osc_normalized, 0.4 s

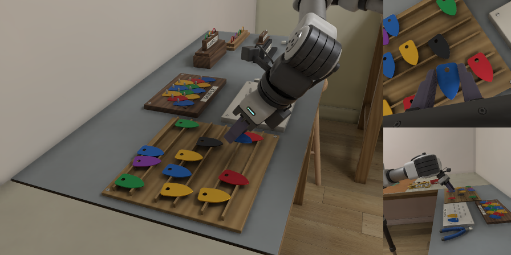R 695 134 863, 53 -23 -82, -40 -92 0, 33. Camera 598 741 1230, 26 -83 -50, -96 -28 -4

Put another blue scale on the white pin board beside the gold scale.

[-0.101, -0.580, 0.050, 0.006, 0.030, 0.108, 0.46]
